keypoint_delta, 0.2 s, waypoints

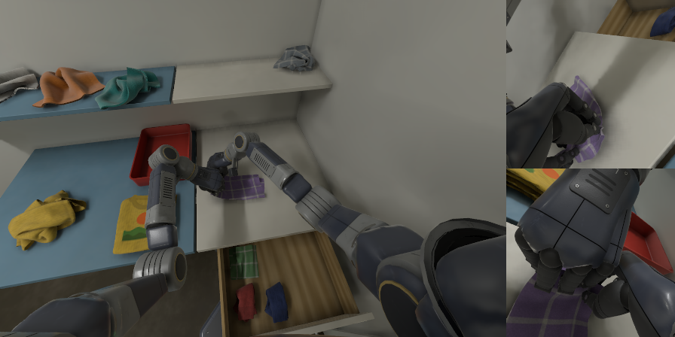R -140 647 454, -2 100 1, -99 -2 14, 0, tips 16 42 122, 23 53 125, 8 52 125, -12 47 122, -28 49 109. L -143 637 376, 7 98 16, -99 4 14, 0, tips 14 -40 125, 22 -49 125, 4 -48 125, -13 -47 122, -28 -49 109. Base. Head -10 52. Camera 1440, 0 79 61, 100 0 0

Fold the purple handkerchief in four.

R501488500t504533481i496478489m497488494r500500500l500500500 L501491501499501499499501499t507456474i496525487m501512493r500500500l500500500
